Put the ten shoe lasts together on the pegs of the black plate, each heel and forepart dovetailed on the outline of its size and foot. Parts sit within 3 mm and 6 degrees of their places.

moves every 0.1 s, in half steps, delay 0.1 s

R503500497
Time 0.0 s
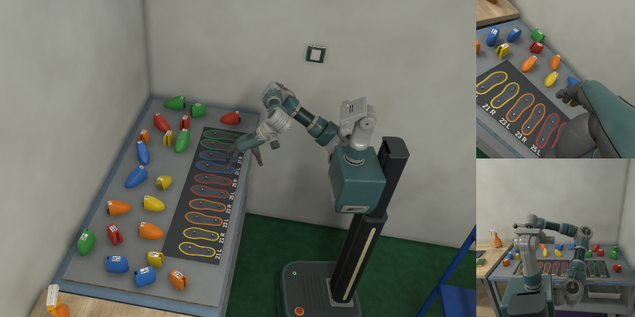C543 R524795566500600499400500498096t515488623i521606624m504606625r487607622l472604602e556773645

R503496497
R503490499e499492502
R503482499e499484502
R503474497e499476502
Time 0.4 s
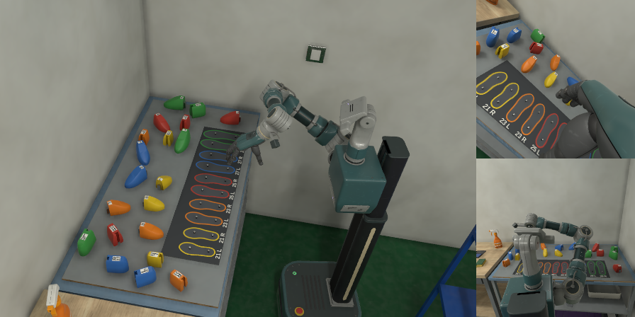C543 R524793566500600499400500498096t515488623i521606624m504606625r487607622l472604602e556772645

R501466496e500468500
R501458496e500462500
R503450497e500458500
R503450499e500456500
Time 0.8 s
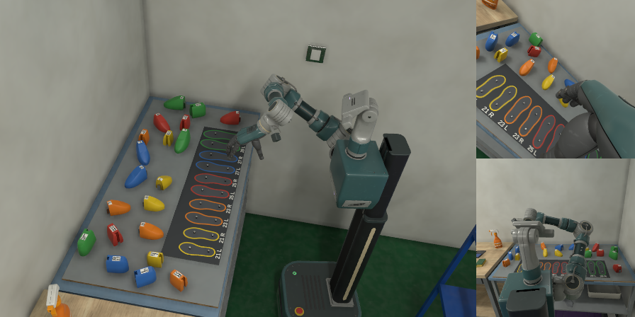C543 R524785566500600499400500498096t515488623i521606624m504606625r487607622l472604602e556765645

R503454499e500456500
R503458499e499460502
R503458497e499460502
R503456497e500458500
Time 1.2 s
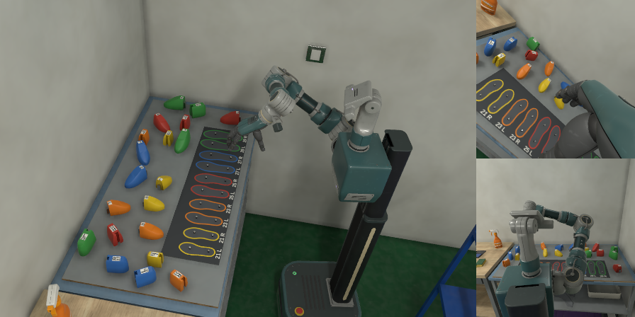C543 R524775566500600499400500498096t515488623i521606624m504606625r487607622l472604602e556755645

R503458497e500460500
R503462497e499462502
R503460499e499462502
R501458498e499462502
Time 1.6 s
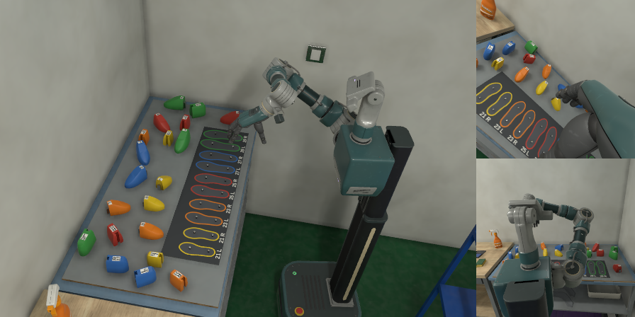C543 R524766566500600499400500498096t515488623i521606624m504606625r487607622l472604602e556745645

R501456496e500460500
R503458497e500462500
R503462497e499464502
R503464497e499464502
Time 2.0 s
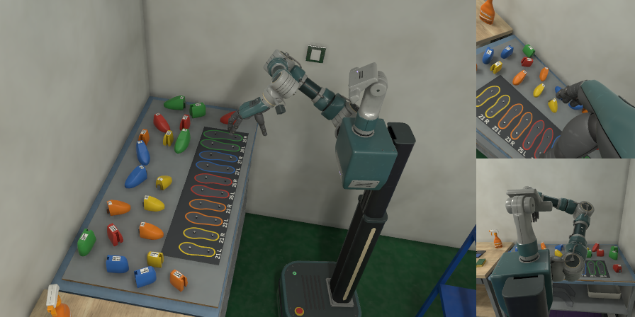C543 R524757566500600499400500498096t515488623i521606624m504606625r487607622l472604602e556737645

R503462499e499464502
R503462499e499464502
R503460497e499462502
R503460497e500462500
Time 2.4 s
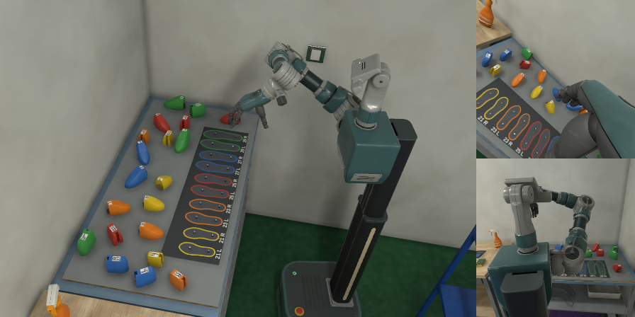C543 R524749566500600499400500498096t515488623i521606624m504606625r487607622l472604602e556728645

R503462497e499464502
R503460497e499462502
R503458497e499460502
R503458497e499462502
